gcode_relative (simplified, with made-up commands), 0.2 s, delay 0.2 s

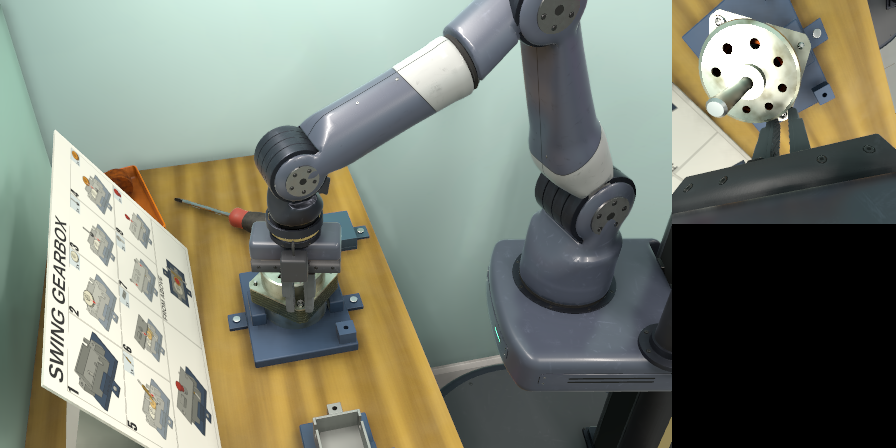R 477 183 84, 0 -1 -100, -100 2 0, 14. Base. Camera 417 885 791, 1 -77 -63, -100 0 -1

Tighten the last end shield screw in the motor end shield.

G91 G1 X-1.3 Y-0.7 Z0.1 A0.0 B0.6 C17.0 S6.5
